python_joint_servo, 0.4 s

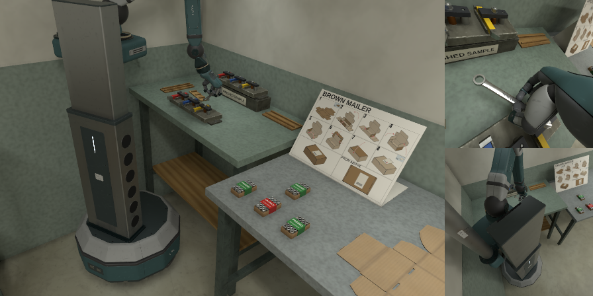R joints 63 47 129 -20 29, 275 -351 930, 18 27 -95, 7 -96 -26, 2, tips 17 34 107, 19 55 109, 7 45 63. Torso joints 820. Base. Camera -1118 -1054 1536, 79 36 -50, 43 -90 4
arm.servo_j([1.093, 0.827, 2.249, -0.356, 0.498])
arm.gripper.move(0.002)
arm.move_thumb(0.017, 0.034, 0.107)
arm.move_index(0.019, 0.055, 0.109)
arm.move_middle(0.007, 0.045, 0.063)
torso.move(0.820)
base.move(0.000, 0.000, 0.000)

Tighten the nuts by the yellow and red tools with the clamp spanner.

arm.servo_j([1.083, 0.850, 2.238, -0.348, 0.442])
arm.gripper.move(0.000)
arm.move_thumb(0.019, 0.044, 0.101)
arm.move_index(0.020, 0.049, 0.106)
arm.move_middle(0.007, 0.046, 0.063)
base.move(0.000, 0.000, 0.001)
